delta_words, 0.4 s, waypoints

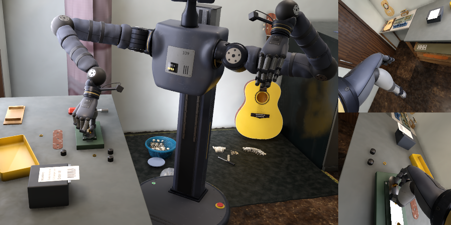R -258 704 1365, 0 100 1, -27 1 -96, 6, tips 18 31 106, 18 62 108, 6 43 72, -10 40 61, -22 40 56. L 324 393 1217, 0 100 0, 45 0 89, 96, tips 15 12 123, 21 -106 124, 4 -106 125, -13 -107 122, -28 -104 102. Camera 740, 2 40 92, 100 -6 0

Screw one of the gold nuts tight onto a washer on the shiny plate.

R right 1 near 2 ccw 29 open 1t500499500i500500500m500500502r500501504l500499503 L right 1 down 1 near 1 tipaway 0
